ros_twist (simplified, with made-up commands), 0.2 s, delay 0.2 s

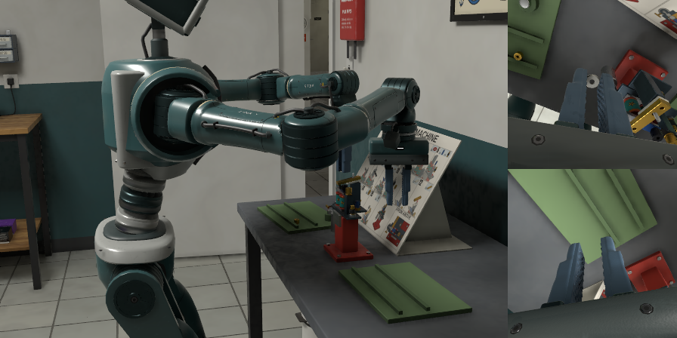R 469 -287 1039, 0 -1 -100, -95 32 0, 18. L 469 50 1033, 0 -1 -100, 29 -96 1, 13. Base. Camera -25 -1442 1379, 17 96 -22, 98 -18 -3

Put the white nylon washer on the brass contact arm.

right_twist: {linear: {x: 0.000, y: 0.000, z: 0.000}, angular: {x: 0.00, y: 0.00, z: 0.00}}
right_gripper: {position: 0.018}
left_twist: {linear: {x: 0.004, y: -0.113, z: 0.022}, angular: {x: 0.01, y: -0.03, z: 0.03}}
left_gripper: {position: 0.010}
cmd_vel: {linear: {x: 0.000, y: 0.000}, angular: {z: 0.00}}
